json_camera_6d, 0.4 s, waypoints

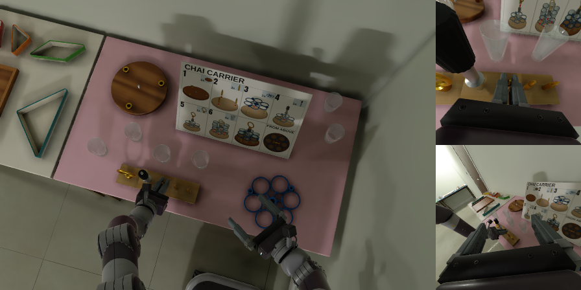R 77 172 1127, -62 -63 47, 78 -55 31, 94. L -185 130 1480, 30 -54 79, 92 37 -10, 11. Base. Camera 1510, 0 -25 -97
{"right": {"position": [0.077, 0.172, 1.127], "rotation": [-0.063, -0.554, -0.830, 0.779, -0.547, 0.306], "gripper": 0.094}, "left": {"position": [-0.185, 0.130, 1.480], "rotation": [0.241, -0.760, -0.604, 0.924, 0.369, -0.096], "gripper": 0.011}, "base": [0.000, 0.000, 0.000]}

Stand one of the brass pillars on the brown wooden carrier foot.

{"right": {"position": [0.077, 0.172, 1.127], "rotation": [-0.063, -0.553, -0.831, 0.779, -0.548, 0.306], "gripper": 0.094}, "left": {"position": [-0.185, 0.127, 1.467], "rotation": [0.241, -0.760, -0.604, 0.924, 0.369, -0.096], "gripper": 0.000}, "base": [0.000, 0.000, 0.000]}
